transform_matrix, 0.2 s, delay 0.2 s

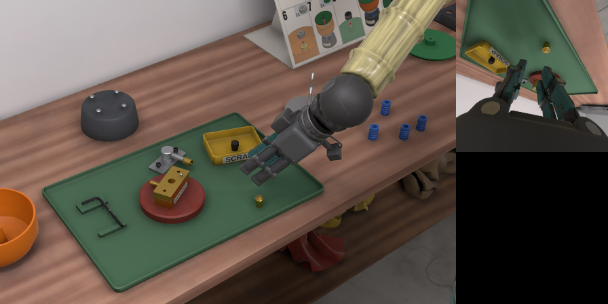R 611 -19 91, 57 20 -80, -32 95 0, 31. Camera -2 807 957, 50 -59 -63, -75 -66 3
matrix: -0.754 -0.325 0.571 0.611 -0.258 0.946 0.197 -0.019 -0.604 0.001 -0.797 0.091; gripper: 0.031

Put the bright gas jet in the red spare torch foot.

matrix: -0.748 -0.349 0.564 0.589 -0.273 0.937 0.219 -0.007 -0.605 0.010 -0.796 0.074
